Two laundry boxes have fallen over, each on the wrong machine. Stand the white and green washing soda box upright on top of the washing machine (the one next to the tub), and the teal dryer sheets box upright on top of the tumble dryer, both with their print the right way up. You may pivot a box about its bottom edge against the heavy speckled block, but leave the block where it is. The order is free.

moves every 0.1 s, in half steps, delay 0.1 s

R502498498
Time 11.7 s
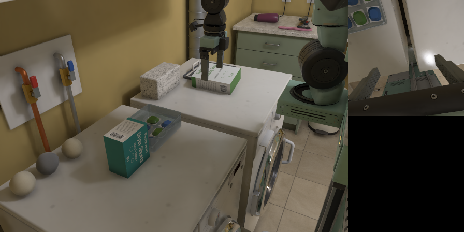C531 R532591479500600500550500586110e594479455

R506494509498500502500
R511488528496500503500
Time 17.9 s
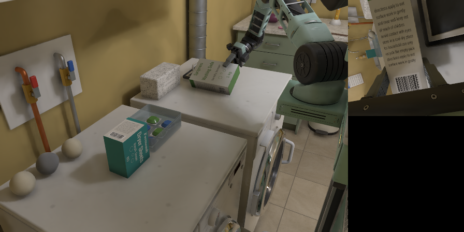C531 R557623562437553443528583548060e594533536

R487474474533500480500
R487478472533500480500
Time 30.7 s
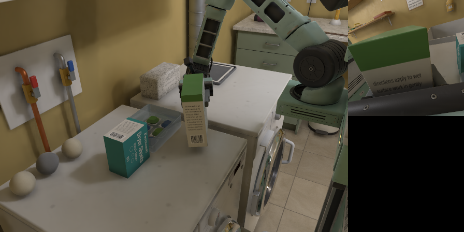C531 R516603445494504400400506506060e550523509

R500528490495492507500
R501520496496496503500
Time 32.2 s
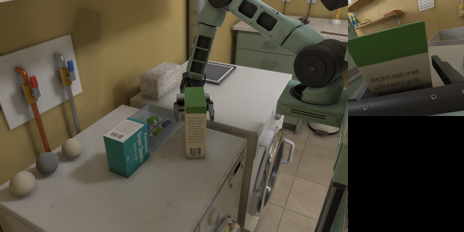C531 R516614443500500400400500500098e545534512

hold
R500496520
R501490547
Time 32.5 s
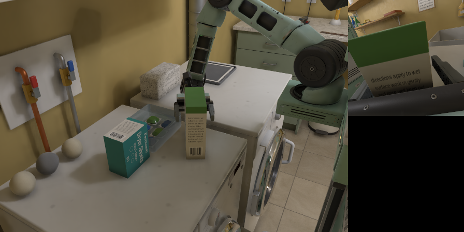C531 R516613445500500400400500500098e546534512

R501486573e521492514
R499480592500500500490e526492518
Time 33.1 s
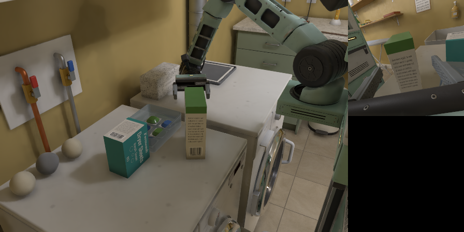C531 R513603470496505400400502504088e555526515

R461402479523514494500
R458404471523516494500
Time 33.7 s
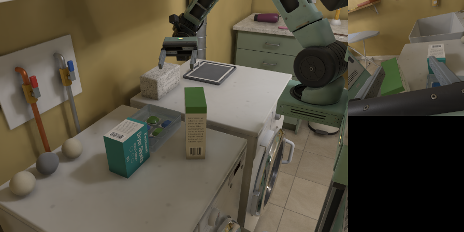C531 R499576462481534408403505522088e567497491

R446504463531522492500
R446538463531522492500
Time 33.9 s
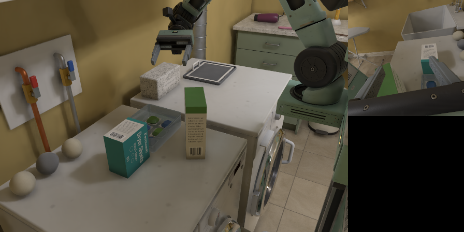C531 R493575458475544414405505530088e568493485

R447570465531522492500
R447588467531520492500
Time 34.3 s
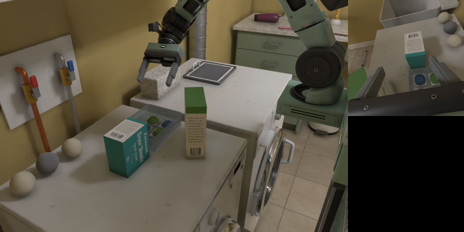C531 R483590452468561428410503543088e563494480

R468568471520512496500
R479546475512508498500
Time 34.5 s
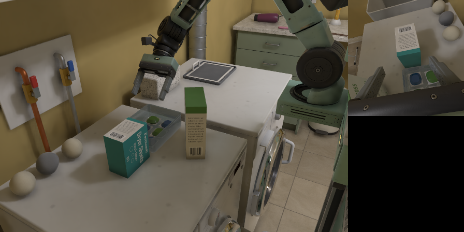C531 R478600448465569436413501549088e556497478

R491524485506504499500
hold
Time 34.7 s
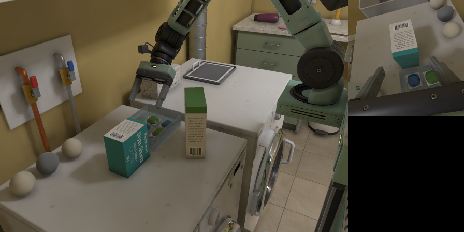C531 R476603447464570439414500550088e554498477

hold
hold
R495512487
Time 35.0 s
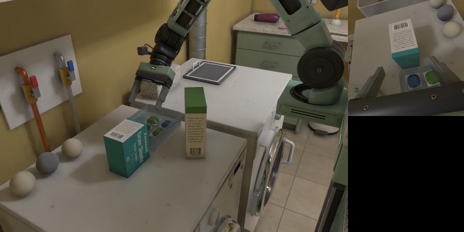C531 R476603447464571439414500550088e554498477

R487526472e474516493
R480538459
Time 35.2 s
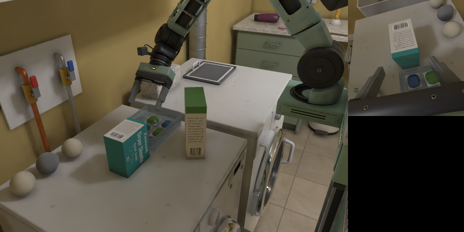C531 R476605445464571439414500550088e552500477

R475542456
R475548452
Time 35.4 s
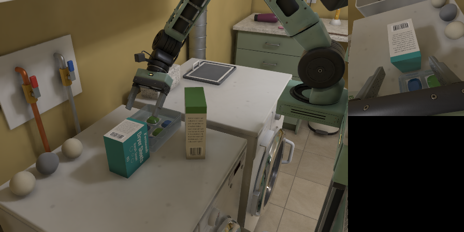C531 R473610441465571439414500550088e547503476

R477546453502500500497
R480542457
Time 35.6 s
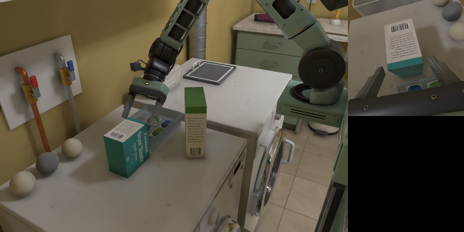C531 R470615436465571439414500550088e543507476

R481534465
R487528472500500502497
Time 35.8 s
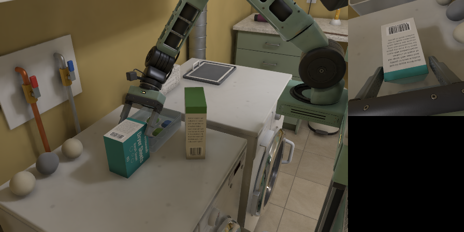C531 R468619431465571439413500550085e539511476

R490522478
R496512489500500500497
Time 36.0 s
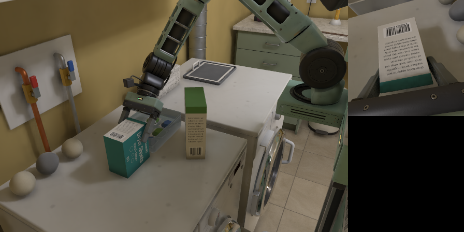C531 R466622429465571439413500550082e537513476

R499502496
hold
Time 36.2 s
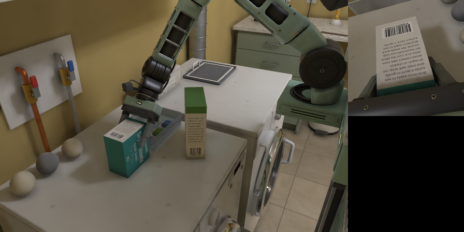C531 R466623428465571439413500550079e537514476

R502498498500500500497
hold
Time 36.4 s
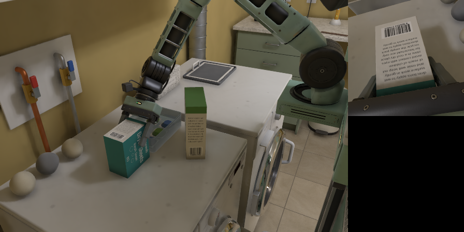C531 R466623428465571439413500550079e537514476

R502498498500500500497
hold
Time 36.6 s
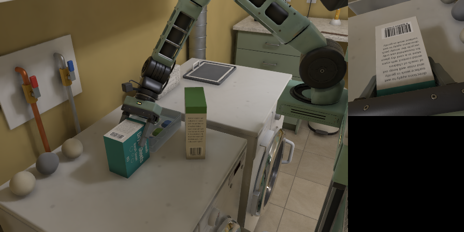C531 R466623428465571439413500550073e537514475

R502498500500500500497
hold
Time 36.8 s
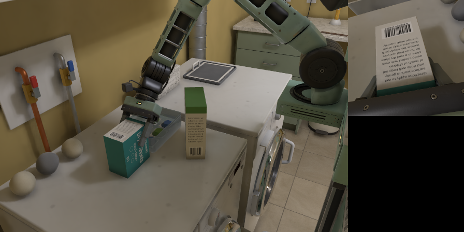C531 R466623428465571439413500550073e537514475

R502498500500500500497
hold
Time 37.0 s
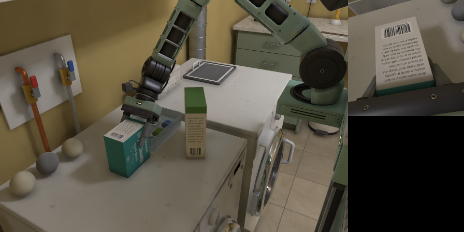C531 R466623428465571439413500550069e537514475

R500496500
R500480500
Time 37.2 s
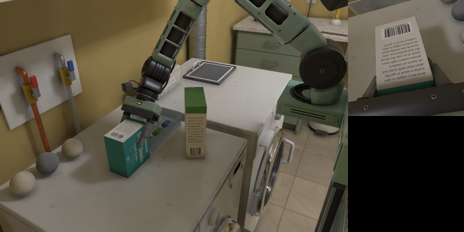C531 R466623428465571439413500550069e537514475

R502458498
R504434497
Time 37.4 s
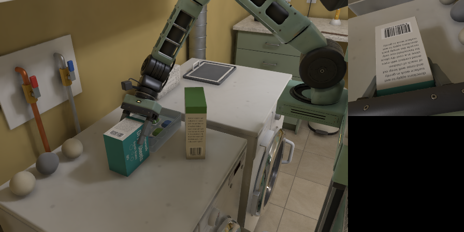C531 R466620428465571439413500550069e539511474

R502422498e539452470
R502428498e535458471
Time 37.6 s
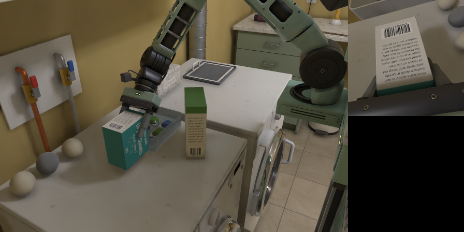C531 R466612428465571439413500550069e543506471

R502446498
R502472500
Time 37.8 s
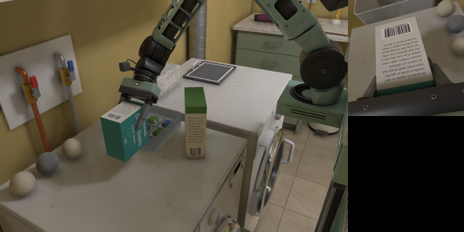C531 R466606428465571439413500550069e546503469

hold
hold
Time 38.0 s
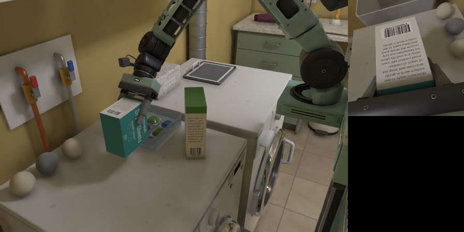C531 R466605428465571439413500550069e546502469

R510488510506500499500
R521478525515498495500
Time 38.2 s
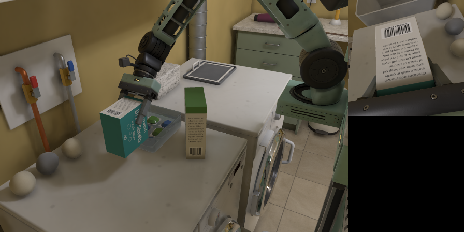C531 R466604429465572440413500550069e547501468

R532468541525496491500
R541466553530496488500
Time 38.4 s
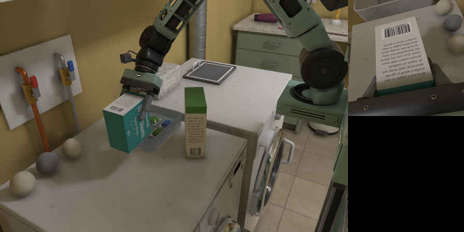C531 R469602432467576444413499549069e549499466

R547466566536496485500
R549470574536494485500
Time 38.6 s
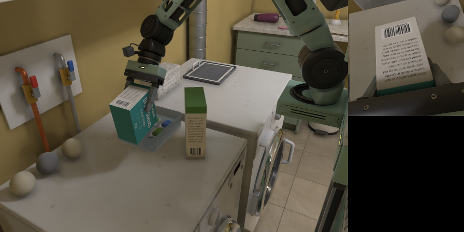C531 R474598440473586456412497547069e556493460

R550476580536494485500
R551484586536494485500
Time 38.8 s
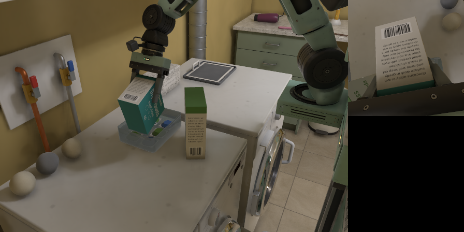C531 R479595448479592467411496545069e560491458

R550490590538496485500
R548494593538496485500e514492479
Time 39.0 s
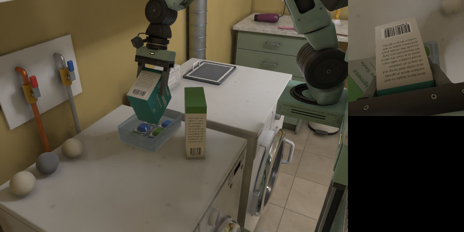C531 R484594458485597479410495543069e563489456

R549498597537494483500
R549502601537494483500
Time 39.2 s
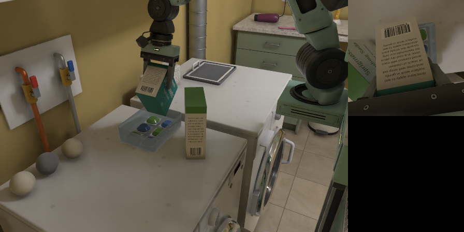C531 R489594468491599492409495540069e564489454

R549504601536496485500
R549504601536496485500
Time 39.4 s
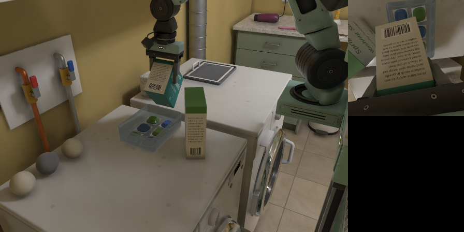C531 R493595476495600502408495538069e564489454

R547502601538494485500
R547502601538494485500
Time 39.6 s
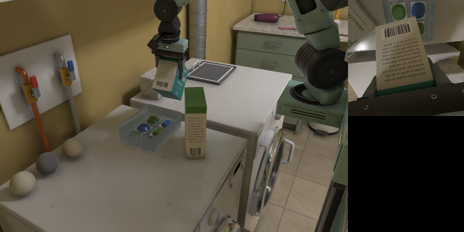C531 R498595487500599515407495536069e564488454

R550502603538494485500e485508486
R552506602538494485500
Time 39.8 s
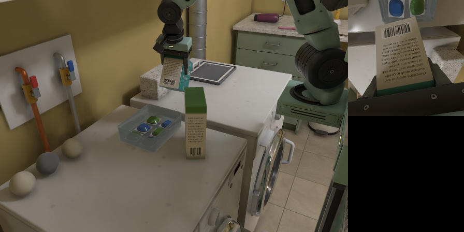C531 R505596501506595531406495533069e563489452

R555520596538494485500
R560534591536496485500
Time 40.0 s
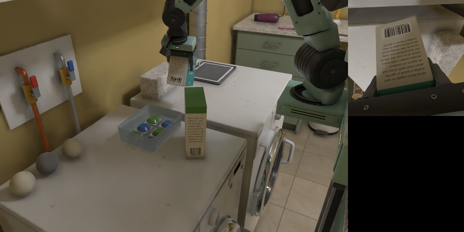C531 R510598511510589544405496530069e560491451

R564552580534496486500
R563564565530496486500
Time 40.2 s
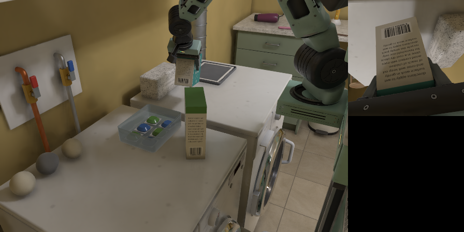C531 R516603520514583554404497529069e554494449

R563574555528496489500
R557574544524496489500e403590441
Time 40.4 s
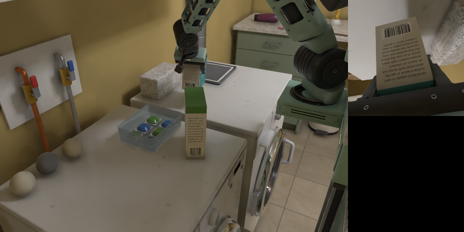C531 R523611526517576562404499527069e545501445

R538562528515498493500
R519546513507498497500
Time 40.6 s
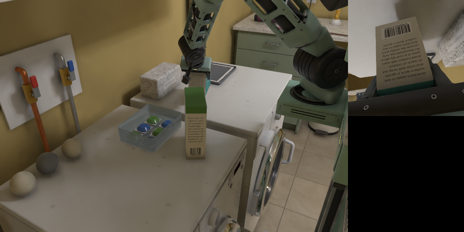C531 R527618530518572567404500526069e537510440

R509526502
R504506499502500500500
